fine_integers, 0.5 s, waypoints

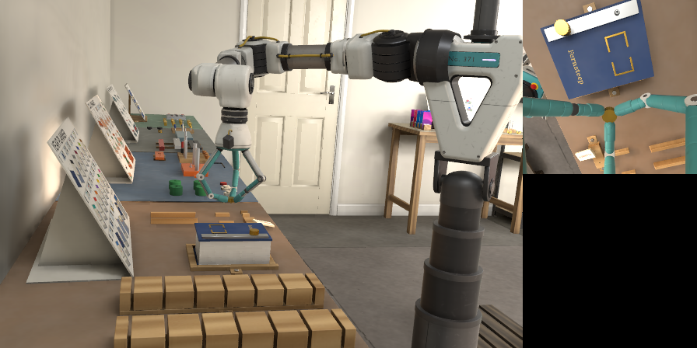R 401 -416 887, -1 0 -100, -1 -100 0, 16, tips 0 -15 167, 12 7 167, -12 7 167. Base. Camera 1400 330 1222, -82 -54 -19, -56 82 6
40145,-41622,88659,-31383,156,102,1564,0,-1471,16669,1199,677,16721,-1235,696,16709,0,0,0

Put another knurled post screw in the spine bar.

46488,-38497,88659,-29285,-11341,-4,78,0,-1119,16517,773,430,16501,-763,411,16496,-21,0,8
